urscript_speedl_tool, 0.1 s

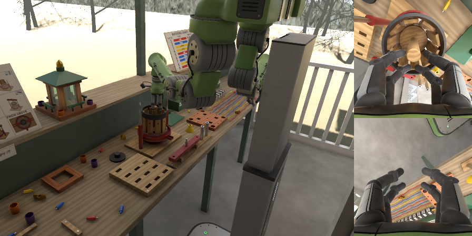R 505 577 1420, 0 100 0, -93 0 -37, 36, tips 19 -26 146, 18 26 146, -18 25 146, -18 -25 146. L -81 564 1259, 1 100 0, 6 0 100, 34, tips 18 27 146, 18 -23 147, -18 -10 146, -18 11 146. Base. Camera 785, 2 44 90, 100 -5 0

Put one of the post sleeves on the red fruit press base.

speedl(in_tool([0.000, 0.000, 0.000, 0.00, 0.00, 0.00]), a=5) # right
rq_move(181) # right
set_thumb([0.000, 0.000, 0.000]) # right
set_index([0.000, 0.000, 0.000]) # right
set_middle([0.000, 0.000, 0.000]) # right
set_ring([0.000, 0.000, 0.000]) # right
speedl(in_tool([0.000, 0.000, 0.000, 0.00, 0.00, 0.00]), a=5) # left
rq_move(161) # left
set_thumb([0.000, -0.010, 0.000]) # left
set_index([0.000, 0.009, 0.004]) # left
set_middle([0.000, -0.022, 0.000]) # left
set_ring([0.000, 0.012, -0.001]) # left
set_base([0.000, 0.000, 0.00])
